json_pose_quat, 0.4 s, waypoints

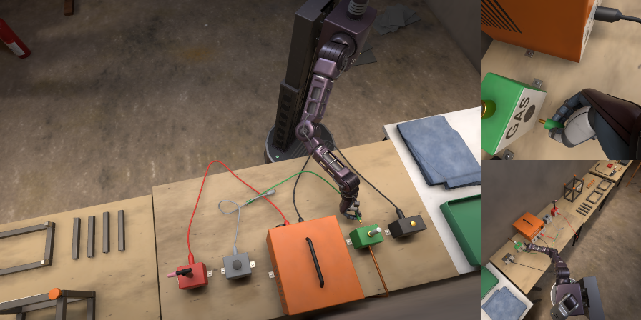R 495 -522 903, 81 18 -56, -40 -52 -75, 10, tips 14 27 105, 19 48 105, 6 49 106, -8 36 47, -18 35 43. Base. Camera 334 -1055 2123, -29 33 -90, 79 61 -3
{"arm": {"position": [0.495, -0.522, 0.903], "rotation": [0.295, -0.790, 0.391, -0.368], "gripper": 0.010, "thumb": [0.014, 0.027, 0.105], "index": [0.019, 0.048, 0.105], "middle": [0.006, 0.049, 0.106], "ring": [-0.008, 0.036, 0.047], "little": [-0.018, 0.035, 0.043]}, "base": [0.000, 0.000, 0.000]}

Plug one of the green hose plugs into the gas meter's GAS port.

{"arm": {"position": [0.498, -0.525, 0.903], "rotation": [0.292, -0.787, 0.398, -0.370], "gripper": 0.000, "thumb": [0.015, 0.045, 0.099], "index": [0.018, 0.041, 0.102], "middle": [0.005, 0.040, 0.101]}}
